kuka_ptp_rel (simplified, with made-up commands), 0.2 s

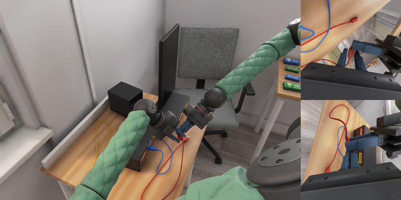R joints 75 48 -113 127 43 -19 -52, 542 -5 877, 15 77 -62, 41 53 74, 3. L joints 39 40 -61 117 91 -79 -133, 520 15 882, -42 -54 -73, -14 -76 64, 23. Torso joints 763. Base. Camera 89 499 1596, 62 -47 -63, -61 -79 -1

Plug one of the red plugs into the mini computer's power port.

R: GRIP(0.0)
L: PTP_REL {A1 0.01, A2 -0.08, A3 -0.06, A4 -0.08, A5 0.00, A6 -0.04, A7 0.03}
L: GRIP(0.0)
